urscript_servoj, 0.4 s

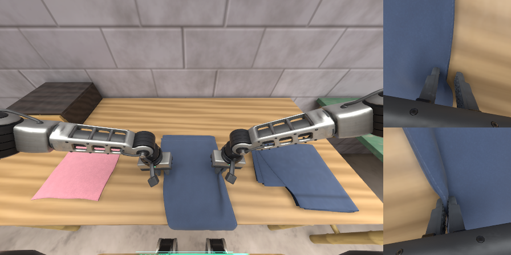R joints 84 36 -123 113 -109 50 82, 340 -113 818, -1 16 -99, 0 99 16, 7. L joints 72 40 -109 114 -116 63 82, 334 118 817, 1 -10 -99, -1 99 -10, 26. Torso joints 464. Base. Head 0 48. Camera 118 0 1335, 67 0 -74, 0 -100 0
servoj([1.4654, 0.6324, -2.1546, 1.9641, -1.9089, 0.8651, 1.4389]) # right
rq_move(239) # right
servoj([1.2582, 0.6982, -1.9081, 1.9910, -2.0263, 1.0993, 1.4274]) # left
rq_move(194) # left
set_torso([0.464])
set_base([0.000, 0.000, 0.0000])
set_head([0.0011, 0.8390])

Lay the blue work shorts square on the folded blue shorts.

servoj([1.4622, 0.6300, -2.1555, 1.9599, -1.9141, 0.8630, 1.4415]) # right
rq_move(244) # right
servoj([1.3587, 0.6287, -1.9408, 2.0178, -1.9610, 1.2016, 1.2768]) # left
rq_move(170) # left
